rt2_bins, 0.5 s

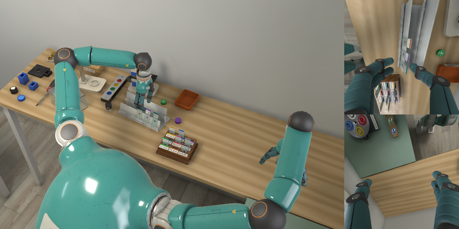R 435 -422 1081, 0 0 -100, 0 100 0, 126, tips 0 -75 146, 12 74 147, -12 74 147. L 480 242 935, -1 -1 -100, 99 16 -1, 34, tips 0 26 145, 12 -25 147, -12 -25 147. Base. Camera -382 -601 2140, 53 43 -73, 63 -77 1

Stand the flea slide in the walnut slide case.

0 128 128 128 128 128 128 0 128 128 128 128 128 128 128 128 128 131 159 125 128 125 120 186 128 128 128 128 128 128 128 128 128 128 128 128
